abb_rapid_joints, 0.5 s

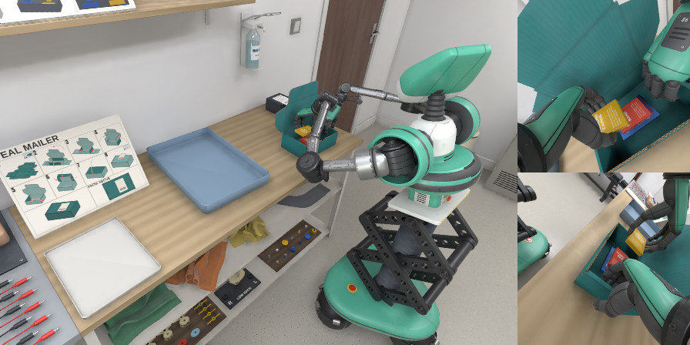R joints 86 41 -72 82 106 -75 -58, 558 -111 834, 0 -4 -100, -7 100 -4, 31, tips 15 24 124, 21 70 125, 4 71 125, -12 71 121, -28 72 109. L joints 71 25 -50 105 34 -97 48, 576 50 894, -1 1 -100, -100 9 1, 54, tips 15 -11 124, 21 -79 125, 4 -80 125, -13 -80 121, -27 -76 109. Torso joints 165. Base. Camera -244 1136 1643, 57 -55 -61, -66 -75 5
T_ROB_R: MoveAbsJ [86.2,40.7,-72.2,82.2,105.5,-75.0,-57.8], vmax, fine, tool0;
T_ROB_R: g_MoveTo 31.5;
T_ROB_R: Set_thumb [15.2,23.6,124.4];
T_ROB_R: Set_index [21.1,69.6,125.5];
T_ROB_R: Set_middle [4.1,70.5,125.0];
T_ROB_R: Set_ring [-12.2,70.7,121.4];
T_ROB_R: Set_little [-27.5,72.4,109.2];
T_ROB_L: MoveAbsJ [70.7,24.6,-49.9,104.7,33.9,-96.6,47.6], vmax, fine, tool0;
T_ROB_L: g_MoveTo 53.5;
T_ROB_L: Set_thumb [15.4,-10.8,124.4];
T_ROB_L: Set_index [21.2,-79.0,125.2];
T_ROB_L: Set_middle [3.7,-79.6,125.0];
T_ROB_L: Set_ring [-12.5,-79.8,121.2];
T_ROB_L: Set_little [-27.3,-75.6,109.2];
Set_torso [165.1];
Set_base [0.0,0.0,0.0];

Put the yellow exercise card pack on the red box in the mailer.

T_ROB_R: MoveAbsJ [85.8,40.6,-72.3,81.9,105.3,-74.6,-58.1], vmax, fine, tool0;
T_ROB_R: g_MoveTo 15.0;
T_ROB_R: Set_thumb [15.3,32.2,124.4];
T_ROB_R: Set_index [21.1,59.3,125.5];
T_ROB_R: Set_middle [4.1,62.6,125.0];
T_ROB_R: Set_ring [-12.2,60.8,121.5];
T_ROB_R: Set_little [-27.7,62.6,109.2];
T_ROB_L: MoveAbsJ [73.6,16.8,-53.9,98.7,29.2,-99.5,54.7], vmax, fine, tool0;
T_ROB_L: g_MoveTo 38.6;
T_ROB_L: Set_thumb [15.8,-24.8,123.4];
T_ROB_L: Set_index [21.1,-71.3,124.2];
T_ROB_L: Set_middle [3.9,-76.0,124.2];
T_ROB_L: Set_ring [-12.4,-78.2,121.9];
T_ROB_L: Set_little [-27.4,-75.4,109.2];
Set_torso [166.3];
